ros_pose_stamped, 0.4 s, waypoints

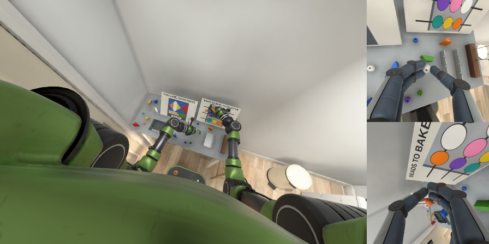R 606 -10 189, 51 57 -64, -48 -43 -76, 0, tips 0 -8 146, 12 8 147, -12 8 147. L 448 46 106, 43 -33 -84, -24 -94 25, 8, tips 0 12 146, 12 -13 147, -12 -13 147. Base. Camera 89 21 957, 42 14 -90, 32 -95 0
right_pose: {position: {x: 0.6064, y: -0.0103, z: 0.1894}, orientation: {x: -0.836, y: 0.351, z: -0.136, w: 0.400}}
right_gripper: {position: 0.0000}
right_thumb: {thumb_x: 0.0000, thumb_y: -0.0079, thumb_z: 0.1459}
right_index: {index_x: 0.0115, index_y: 0.0078, index_z: 0.1469}
right_middle: {middle_x: -0.0115, middle_y: 0.0080, middle_z: 0.1469}
left_pose: {position: {x: 0.4480, y: 0.0458, z: 0.1058}, orientation: {x: 0.955, y: -0.085, z: 0.239, w: 0.154}}
left_gripper: {position: 0.0079}
left_thumb: {thumb_x: 0.0000, thumb_y: 0.0123, thumb_z: 0.1460}
left_index: {index_x: 0.0115, index_y: -0.0127, index_z: 0.1473}
left_middle: {middle_x: -0.0115, middle_y: -0.0127, middle_z: 0.1471}
base: {forward: 0.0000, left: 0.0000, turn_left: 0.000}

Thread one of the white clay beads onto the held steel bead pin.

right_pose: {position: {x: 0.6076, y: -0.0109, z: 0.1885}, orientation: {x: -0.836, y: 0.351, z: -0.136, w: 0.400}}
right_gripper: {position: 0.0003}
right_thumb: {thumb_x: 0.0000, thumb_y: -0.0034, thumb_z: 0.1435}
right_index: {index_x: 0.0115, index_y: 0.0035, index_z: 0.1454}
right_middle: {middle_x: -0.0115, middle_y: 0.0031, middle_z: 0.1450}
left_pose: {position: {x: 0.4905, y: 0.0801, z: 0.1618}, orientation: {x: 0.809, y: -0.155, z: 0.487, w: 0.289}}
left_gripper: {position: 0.0000}
left_thumb: {thumb_x: 0.0000, thumb_y: 0.0072, thumb_z: 0.1443}
left_index: {index_x: 0.0115, index_y: -0.0076, index_z: 0.1457}
left_middle: {middle_x: -0.0115, middle_y: -0.0100, middle_z: 0.1466}
